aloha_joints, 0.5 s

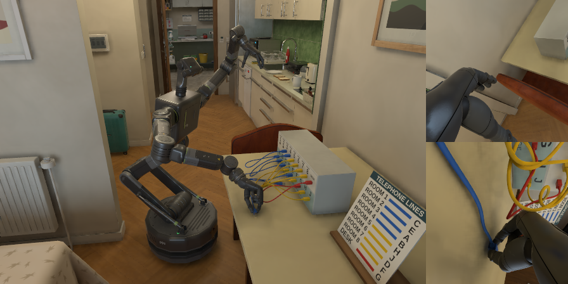R joints 97 60 -104 86 27 -46 21, 659 -478 803, 29 -69 -66, 92 38 1, 0, tips 15 36 124, 16 57 125, 6 44 68, -10 40 60, -21 40 54. L joints 156 52 -83 87 101 -112 38, 400 299 1266, 0 0 -100, -100 0 0, 96, tips 15 12 123, 21 -106 124, 4 -106 125, -13 -107 122, -28 -104 102. Torso joints 176. Base. Camera 905 -1456 1557, -37 84 -40, 92 40 -2
[2.721, 0.907, -1.450, 1.514, 1.766, -1.960, 0.659, 1.00, 0.015, 0.012, 0.123, 0.021, -0.106, 0.124, 0.004, -0.106, 0.125, -0.013, -0.107, 0.122, -0.028, -0.104, 0.102, 1.685, 1.054, -1.809, 1.494, 0.477, -0.798, 0.367, 0.00, 0.015, 0.036, 0.124, 0.016, 0.057, 0.125, 0.006, 0.044, 0.068, -0.010, 0.040, 0.060, -0.021, 0.040, 0.054, 0.176, 0.000, 0.000, 0.000]

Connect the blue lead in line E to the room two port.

[2.721, 0.908, -1.450, 1.515, 1.766, -1.959, 0.659, 1.00, 0.015, 0.012, 0.123, 0.021, -0.106, 0.124, 0.004, -0.106, 0.125, -0.013, -0.107, 0.122, -0.028, -0.104, 0.102, 1.886, 1.078, -1.828, 1.573, 0.718, -0.896, 0.110, 0.01, 0.019, 0.065, 0.111, 0.021, 0.030, 0.112, 0.006, 0.044, 0.063, -0.010, 0.042, 0.056, -0.021, 0.041, 0.052, 0.176, 0.000, 0.000, 0.000]
